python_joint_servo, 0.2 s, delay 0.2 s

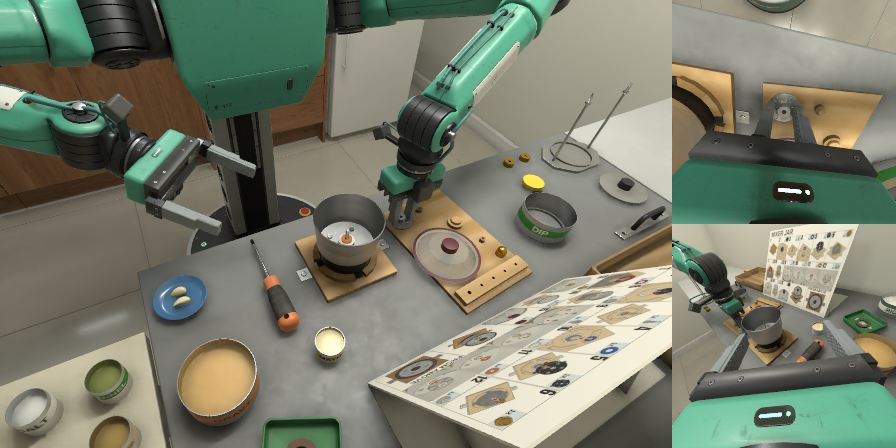R joints 128 72 -136 139 3 -13 -90, 507 -167 183, 63 73 -26, 76 -65 0, 110. L joints 111 35 -120 112 100 -68 71, 526 147 25, 0 0 -100, 0 100 0, 27. Torso joints 540. Base. Camera 906 -230 550, -58 35 -74, 46 89 6
right.servo_j([2.227, 1.255, -2.376, 2.419, 0.048, -0.220, -1.565])
right.gripper.move(0.110)
left.servo_j([1.937, 0.610, -2.096, 1.955, 1.747, -1.179, 1.235])
left.gripper.move(0.027)
torso.move(0.540)
base.move(0.000, 0.000, 0.000)

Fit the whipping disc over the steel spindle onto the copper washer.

left.gripper.move(0.023)
